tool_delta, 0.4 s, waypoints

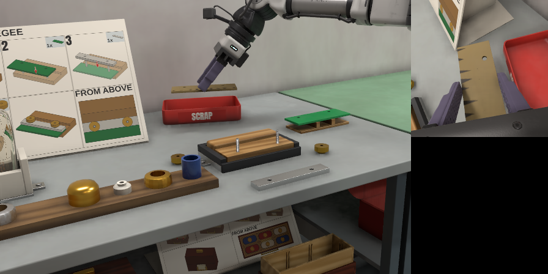R -15 211 1057, -63 77 -3, -4 1 100, 54. Base. Camera 1128, -2 31 95, 100 5 0

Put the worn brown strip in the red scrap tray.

R498541529493500507488
